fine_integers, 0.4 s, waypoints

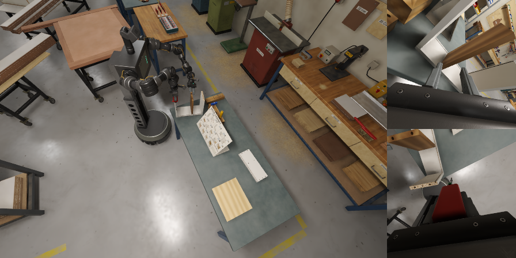R 452 -250 433, -1 0 -100, 28 -96 0, 42. L 582 75 138, 19 -91 -37, -69 -39 61, 41. Base. Camera 672 -1170 1575, -2 48 -88, 99 10 4
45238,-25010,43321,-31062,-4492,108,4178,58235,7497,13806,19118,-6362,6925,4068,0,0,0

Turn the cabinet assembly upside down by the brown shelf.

45225,-25002,43460,-31062,-4495,102,3227,57255,4202,13150,16223,-9126,11030,4068,0,0,-5
